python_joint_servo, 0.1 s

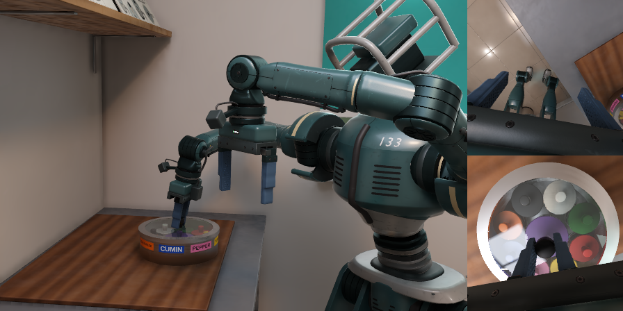R joints 74 101 -79 125 -101 82 -97, 312 -463 957, 10 -15 -98, -84 -54 0, 27. L joints 117 11 -94 77 -65 97 -113, 460 4 1154, 0 0 -100, 0 -100 0, 110. Torso joints 405. Base. Camera 1039 723 1361, -60 -78 -15, -80 61 3
right.servo_j([1.283, 1.769, -1.386, 2.189, -1.765, 1.430, -1.692])
right.gripper.move(0.027)
left.servo_j([2.036, 0.194, -1.639, 1.347, -1.131, 1.693, -1.976])
left.gripper.move(0.110)
torso.move(0.405)
base.move(0.000, 0.000, 0.000)

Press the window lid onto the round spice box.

right.servo_j([1.281, 1.767, -1.385, 2.185, -1.765, 1.428, -1.694])
right.gripper.move(0.055)
left.servo_j([2.034, 0.194, -1.640, 1.348, -1.131, 1.691, -1.975])
